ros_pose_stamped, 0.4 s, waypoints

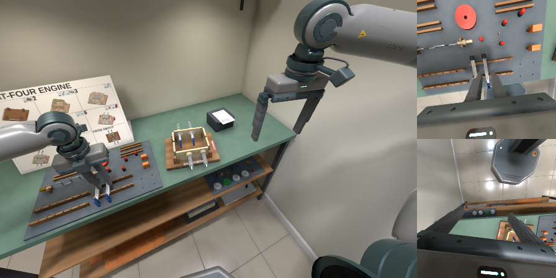R 431 -295 273, 0 0 -100, 0 100 0, 128. L 523 283 63, 0 0 -100, 21 -98 0, 23. Base. Head -13 43. Camera 135 -19 575, 71 -17 -68, -23 -97 0
right_pose: {position: {x: 0.4307, y: -0.2953, z: 0.2732}, orientation: {x: 0.000, y: -1.000, z: 0.000, w: 0.001}}
right_gripper: {position: 0.1280}
left_pose: {position: {x: 0.5231, y: 0.2830, z: 0.0633}, orientation: {x: 0.994, y: 0.105, z: -0.001, w: 0.000}}
left_gripper: {position: 0.0233}
base: {forward: 0.0000, left: 0.0000, turn_left: 0.000}
head: {pan: -0.230, tilt: 0.751}

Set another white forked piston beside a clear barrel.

right_pose: {position: {x: 0.4307, y: -0.2952, z: 0.2730}, orientation: {x: 0.000, y: -1.000, z: 0.000, w: 0.001}}
left_pose: {position: {x: 0.5229, y: 0.2834, z: 0.0364}, orientation: {x: 0.994, y: 0.105, z: -0.001, w: 0.001}}
